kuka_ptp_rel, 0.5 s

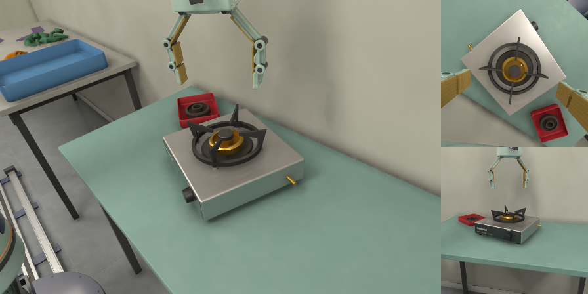R joints 27 31 107 0 41 125, 673 -325 265, 0 0 -100, -48 88 -1, 169. Torso joints 143. Camera 278 -829 565, 48 64 -60, 75 -66 -11

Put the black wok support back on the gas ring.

PTP_REL {A1 -0.12, A2 0.01, A3 -0.22, A4 -0.12, A5 0.32, A6 0.02}
GRIP(175.7)
